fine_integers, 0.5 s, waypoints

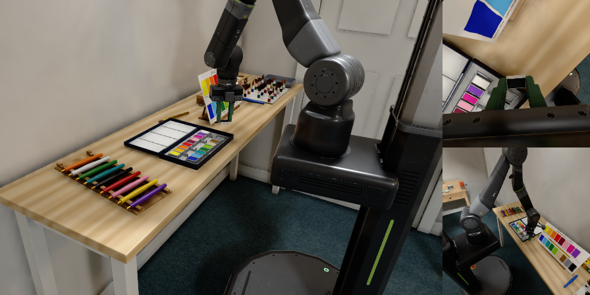R 397 -207 59, 0 0 -100, -84 -54 0, 31. Base. Camera 98 857 497, 24 -86 -45, -95 -31 7
39698,-20723,5940,27540,-15048,-36,3060,0,0,0

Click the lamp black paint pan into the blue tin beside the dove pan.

39027,-15436,5140,21981,-22495,-45,59,-3,-3,-1
